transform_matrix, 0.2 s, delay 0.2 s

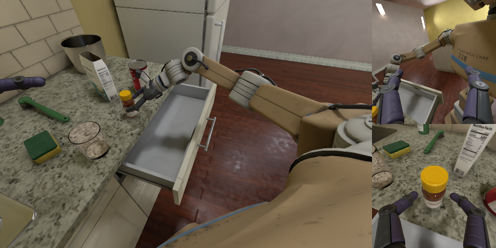R 612 -129 1113, 47 66 -59, 81 -59 0, 67, tips 0 -42 146, 0 42 147. L 337 74 1370, -41 -90 -15, -89 43 -13, 126, tips 0 75 146, 0 -74 147. Camera 84 -44 1517, 56 -37 -74, -55 -83 0
right matrix: 0.347 0.811 0.471 0.612 0.478 -0.585 0.655 -0.129 0.807 -0.002 -0.591 1.113; gripper: 0.067; thumb: 0.000 -0.042 0.146; index: 0.000 0.042 0.147
left matrix: -0.181 -0.892 -0.413 0.337 -0.078 0.432 -0.899 0.074 0.980 -0.130 -0.148 1.370; gripper: 0.126; thumb: 0.000 0.075 0.146; index: 0.000 -0.074 0.147

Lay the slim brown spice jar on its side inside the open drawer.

right matrix: 0.346 0.810 0.473 0.619 0.478 -0.586 0.654 -0.119 0.807 0.000 -0.591 1.103; gripper: 0.054; thumb: 0.000 -0.035 0.146; index: 0.000 0.035 0.147
left matrix: -0.182 -0.892 -0.413 0.337 -0.078 0.432 -0.899 0.074 0.980 -0.131 -0.148 1.370
